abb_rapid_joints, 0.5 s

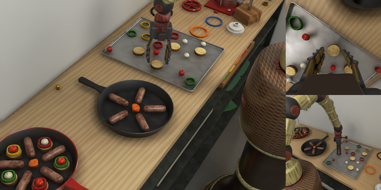R joints 27 33 39 80 0 28 -124, 547 -262 53, -1 0 -100, 99 13 -1, 67. Torso joints 411. Base. Camera 621 1237 1226, -1 -73 -68, -100 -5 7
MoveAbsJ [26.9,33.1,38.8,80.3,-0.1,28.1,-124.3], vmax, fine, tool0;
g_MoveTo 66.8;
Set_torso [411.1];
Set_base [0.0,0.0,0.0];

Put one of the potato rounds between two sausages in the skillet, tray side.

MoveAbsJ [27.2,35.0,39.3,79.2,0.9,26.7,-125.5], vmax, fine, tool0;
g_MoveTo 46.8;
Set_base [0.1,0.0,0.0];
